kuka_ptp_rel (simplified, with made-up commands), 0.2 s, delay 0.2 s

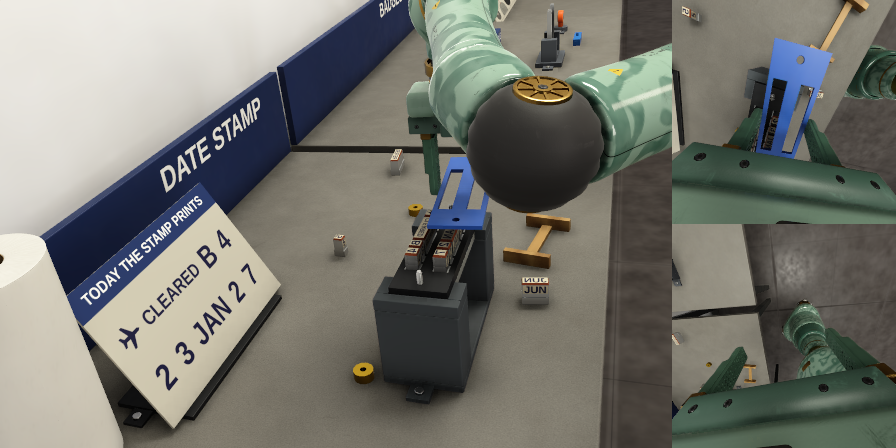R joints 141 40 -105 104 -94 120 -115, 388 -181 363, 0 -1 -100, -71 -71 1, 110. L joints 102 94 -86 130 139 -121 29, 304 406 178, 1 -1 -100, -76 -65 0, 59. Torso joints 397. Base. Camera -256 892 535, 78 -42 -47, -54 -83 -14

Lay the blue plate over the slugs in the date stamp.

R: PTP_REL {A1 0.00, A2 0.04, A3 0.06, A4 0.06, A5 -0.03, A6 0.04, A7 0.03}
L: PTP_REL {A1 4.30, A2 2.30, A3 -5.01, A4 -0.86, A5 -1.96, A6 0.10, A7 -4.05}
L: GRIP(49.5)
